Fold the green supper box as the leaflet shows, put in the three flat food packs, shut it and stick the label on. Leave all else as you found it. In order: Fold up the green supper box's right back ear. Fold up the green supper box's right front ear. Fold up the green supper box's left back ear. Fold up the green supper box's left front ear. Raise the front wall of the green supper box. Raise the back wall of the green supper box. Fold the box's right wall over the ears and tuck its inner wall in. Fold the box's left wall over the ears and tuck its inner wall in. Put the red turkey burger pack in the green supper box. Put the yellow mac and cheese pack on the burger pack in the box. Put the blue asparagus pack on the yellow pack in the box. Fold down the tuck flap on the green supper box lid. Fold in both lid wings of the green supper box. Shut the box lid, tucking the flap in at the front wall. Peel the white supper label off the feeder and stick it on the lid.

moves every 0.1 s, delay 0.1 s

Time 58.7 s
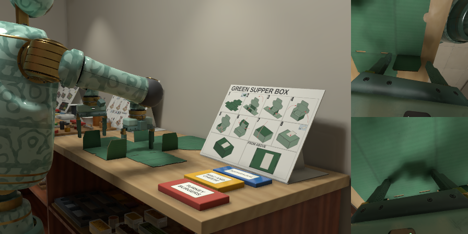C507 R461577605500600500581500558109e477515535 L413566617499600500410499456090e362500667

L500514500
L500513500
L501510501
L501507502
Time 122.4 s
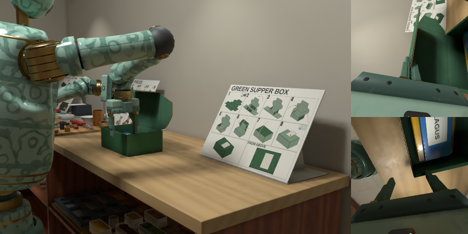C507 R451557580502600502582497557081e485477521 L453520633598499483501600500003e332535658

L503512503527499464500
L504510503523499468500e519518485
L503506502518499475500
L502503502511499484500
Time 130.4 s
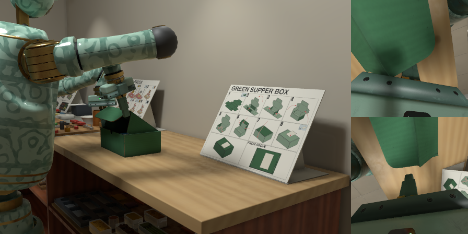C507 R454539577526595518579468553000e487477514 L423557630505600492400505500000e357520664

hold
hold
R493487509502500497540
R485477519505499493540
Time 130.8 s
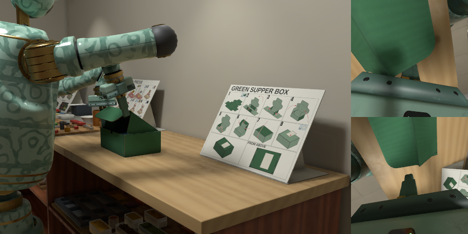C507 R454538577526595517579468552000e487477514 L423557630505600492400505500000e357520664

R478481530505499493540
R475492536503500495531
R476501535502500497500
R480508529
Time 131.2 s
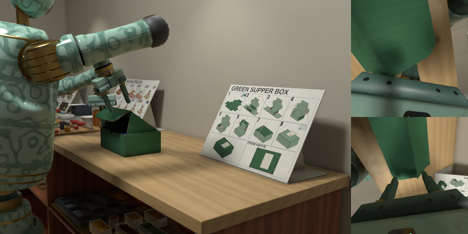C507 R446532589535591523576459550070e480468529 L423557630505600492400505500000e357519664

R491518518e494518520
R503526509
R511526507501500499500
R514521508501500498500
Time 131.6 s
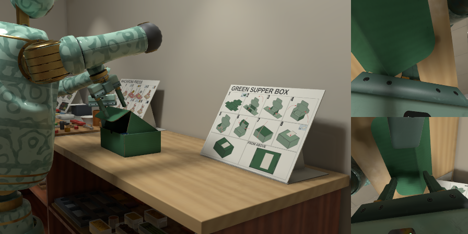C507 R441537597536590523575457550070e476474539 L423557630505600492400505500000e357520664

R516516511502500497500
R518514512502500497500
R513512508501500500500
R506511504498500503500
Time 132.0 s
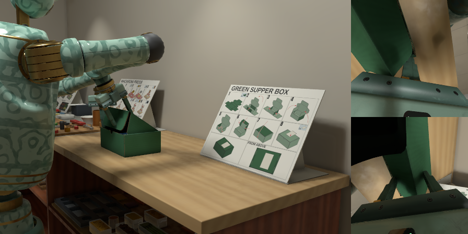C507 R449546602539588525574453549070e478481539 L423557630505600492400505500000e357520664

R500510500495500507500
R496511498492500512500
R492511495489500517500
R489511493487500520500
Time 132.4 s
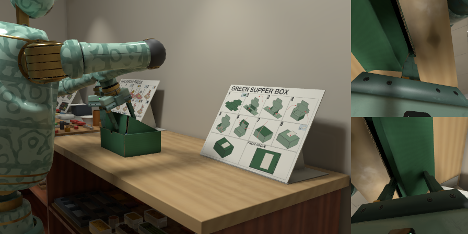C507 R449550603530593520578464552071e479485538 L423557630505600492400505500000e357520664

R491513494487500520500
R493515495489500517500
R496513497493500510500
R498510498
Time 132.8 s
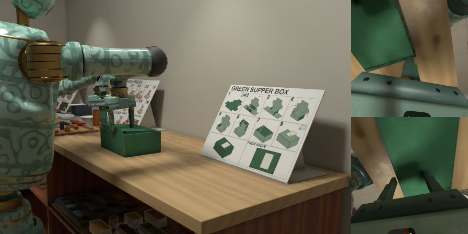C507 R447556601504600503583495555070e480491537 L423557630505600492400505500000e357520664

R498505499
R498503499 L500500499
R498491499 L500489499
R498480499 L500478499
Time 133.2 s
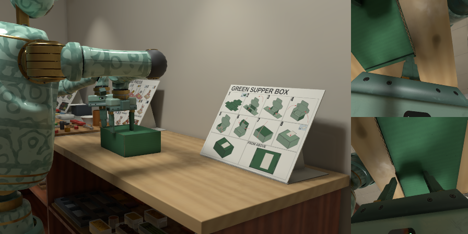C507 R446557601502600501583498555070e480493537 L423557630505600492400505500000e357519664

R498481499 L499481500
hold
L500499500
hold
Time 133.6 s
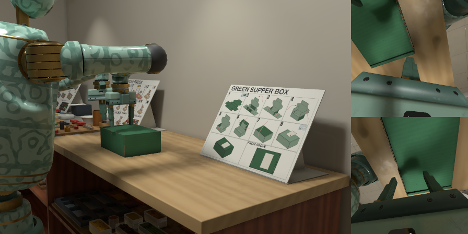C507 R446552600501600500583499555070e480489537 L423551630504600492400505501000e358514666

hold
hold
R503496488500500500460 L490495503500498500535
R506493475500504500500 L479490506500494501500e481492506
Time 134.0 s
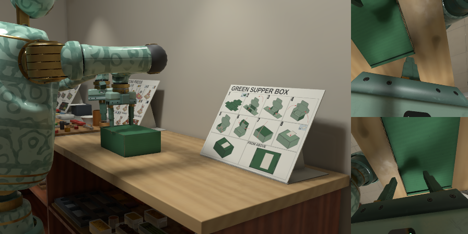C507 R446552600501600500583499555070e480489537 L423551630504600492400504501000e358514666

R509489463500518500500e515489467 L468484508501486502500e473484509
R511488457500532500500 L462482509502479503500
R512487454500539500500 L460481510502475503500
R512487453499541501500 L460481510502475503500
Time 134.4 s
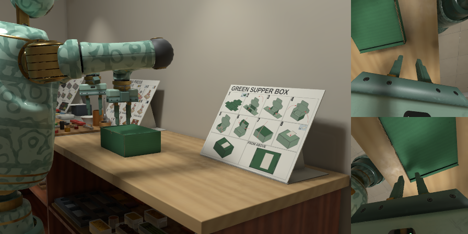C507 R449548586501600501594499533030e485484524 L411545633504600495402502481035e347508670

R512487452499541501500 L464483509502478503500
R512487453499541500500 L470486508501481503500
R512487453499541500500 L477489506501485503500
R511487454499540500500 L483492504501490502500
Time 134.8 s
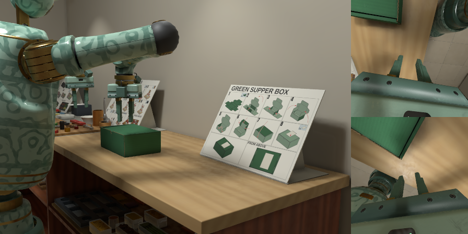C507 R455542566501600501596500473030e488474503 L396538638501600498413500450035e332498671

R510488459500536500500 L491496502500495501500
R509490465500530500500 L497499501500498501500
R507493473499523501500
R505495481499516501500
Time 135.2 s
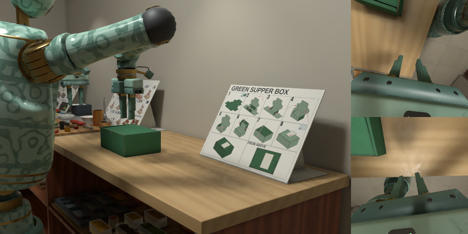C507 R459537549501600502570500428030e486469482 L391536639500600499419499442035e328495671

R502497490499509500500
hold
hold
hold
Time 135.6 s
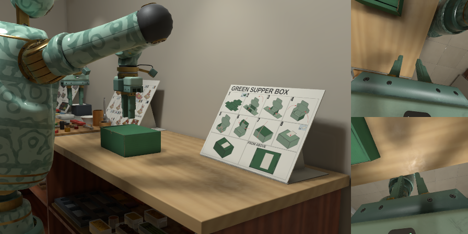C507 R460536543500600501558500418030e484469476 L391536639499600499419499442035e328495671

hold
B500502500
R500500500 B500505500
B500508500
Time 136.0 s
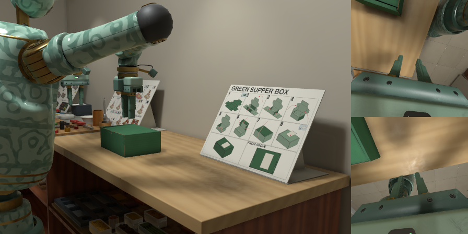C507 R460536544500600500558500418030e484469476 L391536639499600500419499442035e328495671

L499500500 B499511500
B499515499
B499518499
B499521500
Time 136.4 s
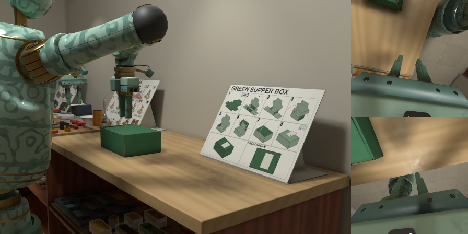C507 R457536547500600500558500418030e481469480 L388536643499600500419499442035e325495675

B499525500
B499528499
B498531499
B498533500
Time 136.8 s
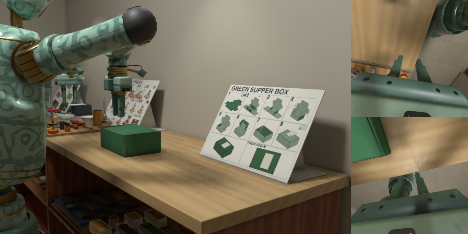C507 R449536556500600500557500418030e474469488 L381536652499600499418499442035e319495683

B498536500
B498539499
B498542499
B498545499
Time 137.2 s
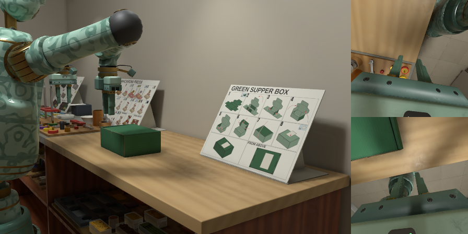C507 R438536568500600500557500418030e464469499 L370536664499600499418499442035e309495695

B498547500
B498549499
B498551499
B497553499
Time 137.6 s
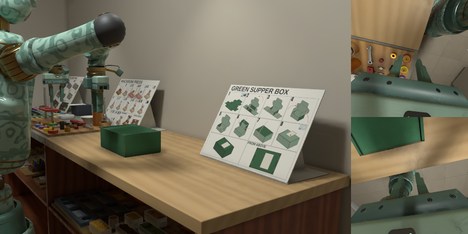C507 R425536584500600500557500418030e450469515 L357536680499600499418499443035e296495711

B497555499
B497557499
B497558499
B497559499
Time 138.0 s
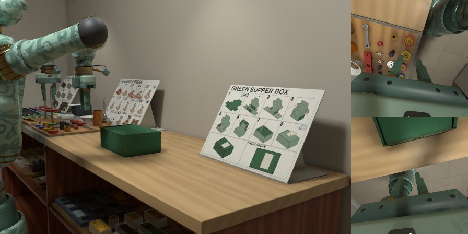C507 R410536603500600500557500418030e435469533 L342536699499600499418499443035e281495729

B497561499
B497562499
B497562499
B497563499
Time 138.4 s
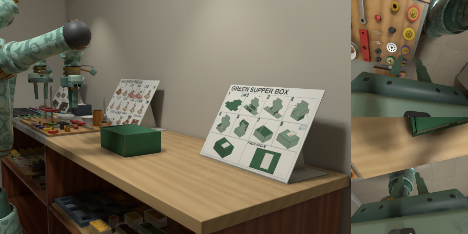C507 R392536623500600500557500418030e418469553 L325536719499600499418499443035e265495749

B497564499
B497564499
B497564499
B497564499
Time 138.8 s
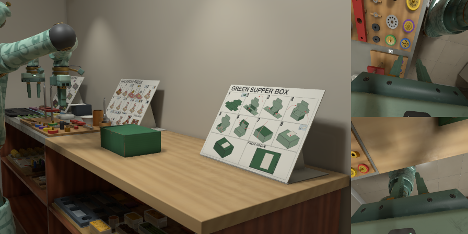C507 R375536644500600500556500417030e400469574 L308536741499600499418499443035e247495771

B497563499
B497563499
B497563499
B497562499
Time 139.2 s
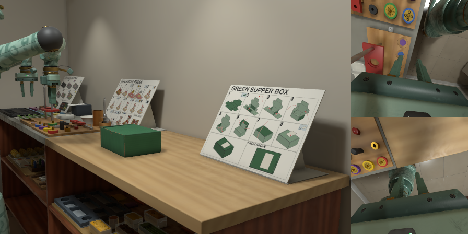C507 R357536665500600500556500417030e382469595 L291536762499600499417499444035e230495793

B497561499
B497559499
B497558499
B497557499
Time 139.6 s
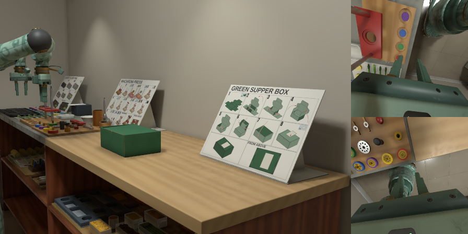C507 R341536685500600500556500417030e365469615 L274536782499600499417499444035e214495813

B497556499
B497554500
B497551500
B498549499
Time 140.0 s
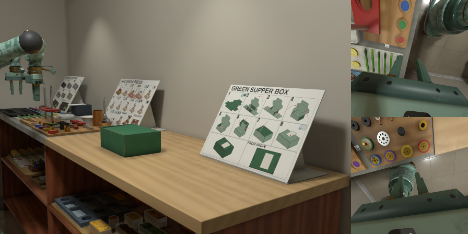C507 R325536704500600500556500417030e350469634 L259536801499600499417499444035e199495832

B498547499
B498545499
B498543499
B498540499
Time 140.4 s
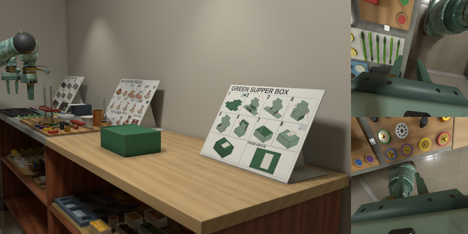C507 R313536720500600500556500417030e336469650 L247536817499600499417499444035e186495849

B498537500
B498534500
B498531499
B499528499
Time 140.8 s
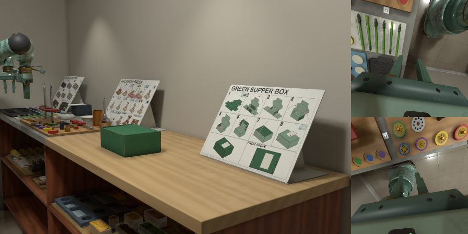C507 R304536730500600500555500417030e326469662 L238536828499600499417499444035e176495861

B499525500
B499522500
B499519500
B499516500
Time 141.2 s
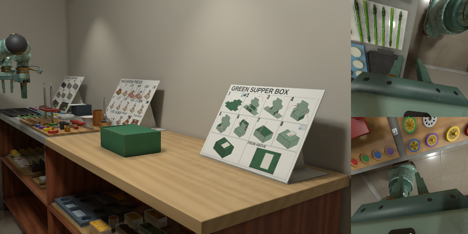C507 R296536740500600500555500417030e319469671 L230536837499600499417499444035e169495870

B499512500
B500509499
B500506500
hold
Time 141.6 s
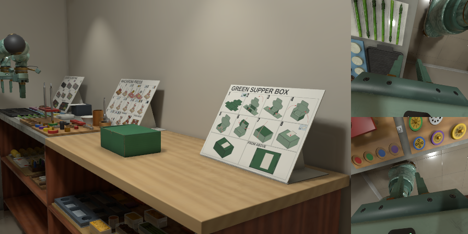C507 R293536744500600500555500417030e315469675 L227536841499600499417499444035e166495875

hold
hold
hold
hold
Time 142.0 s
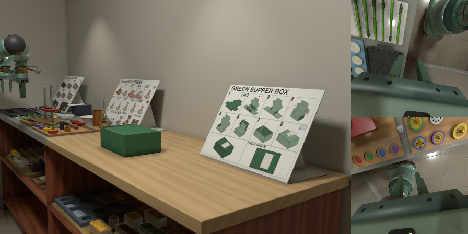C507 R293536744500600500555500417030e315469676 L227536841499600499417499444035e165495875

L511500506504500494500
L525499512509500488500
L536500517513499482500
L543500522515499478500
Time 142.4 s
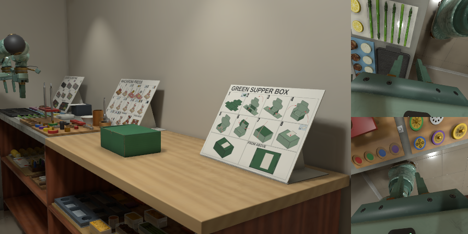C507 R293536744500600500555500417030e315469676 L234536845511599508418514445035e167496875

L546500524516500477500
L547500524517500476500
L547500523517499476500
L547499524517499476500
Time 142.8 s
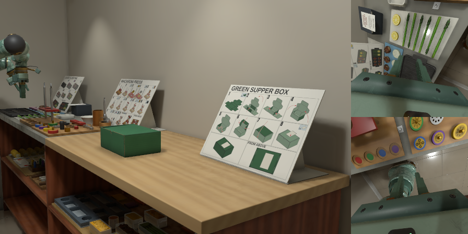C507 R293536744500600500555500417030e315469676 L255536855543585530429552452035e170505874

L547499524518500476500
L546499524518500475500
L546500524517499475500
L547500524517499476500
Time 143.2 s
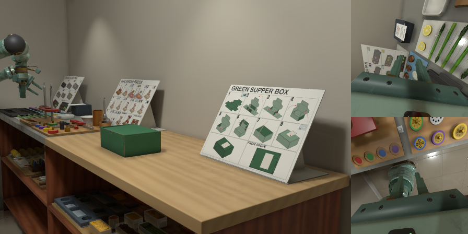C507 R293536744500600500555500417030e315469676 L275536865568556548454583468035e174517871

L547500523517500476500
L546500522516501478500
L546500522510505487500
L545502521503509497500e526489501
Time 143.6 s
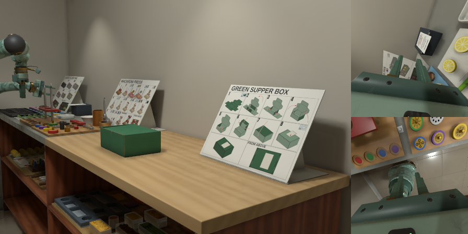C507 R293536744500600500555500417030e315469676 L296537875580521556483598488035e181528866

L541505517499511501500
L533509510499511502500
L509512496499510503500
L486511485499508502500
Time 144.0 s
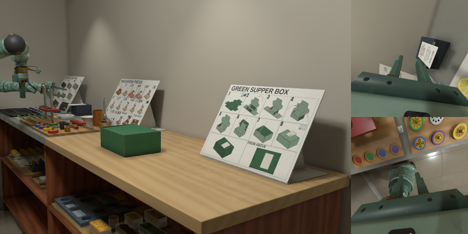C507 R293536744500600500555500417030e315469676 L312540880588522543481598491035e192524866

L478508484499506501500
L483506488499505501500
L492503493
hold
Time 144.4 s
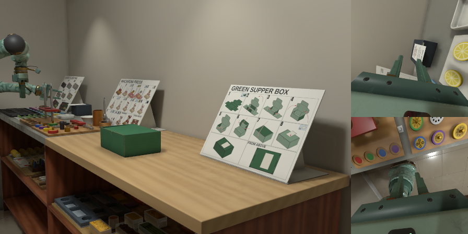C507 R293536744500600500555500417030e315469676 L304543875590524535478597491035e184524868

hold
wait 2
L503507502
L507515504
L510522506
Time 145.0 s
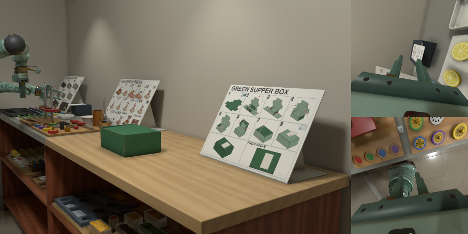C507 R293536744500600500555500417030e315469676 L305545875590524535478597491035e184524867

L512525508500501501500
L515525509
L517522510
L517516511
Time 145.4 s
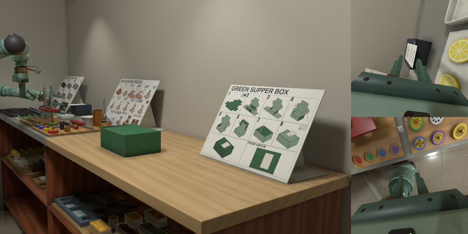C507 R293536744500600500555500417030e315469676 L310555878591525534477597491035e189529864

L516509511
L514504509
L510501507
L505500504
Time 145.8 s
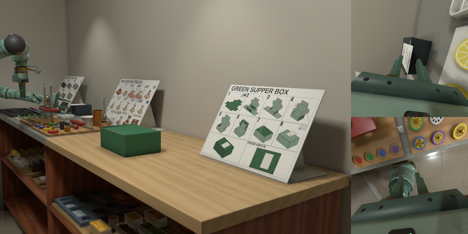C507 R293536744500600500555500417030e315469676 L318560883591525534477597491035e197531860

hold
hold
hold
L499499499500500500465
hold
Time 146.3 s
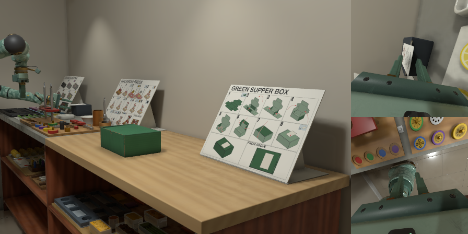C507 R293536744500600500555500417030e315469676 L319560884591525534477597491035e199531860

hold
hold
L496505498
L491503494
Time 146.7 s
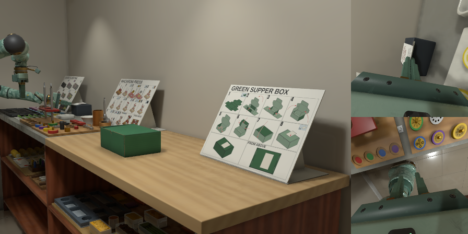C507 R293536744500600500555500417030e315469676 L319559883591524535478597491000e199531860

L483498488
L475491483e475493513
L470482480e470489515
L465475476e467488514
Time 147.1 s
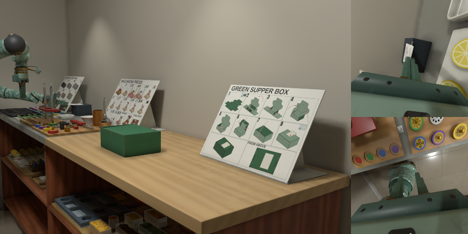C507 R293536744500600500555500417030e315469676 L313557880591524535478597491000e192530863

L464467475e468486512
L466465475e471484510
L466466476e472484509
L462469478501500499500e470485507
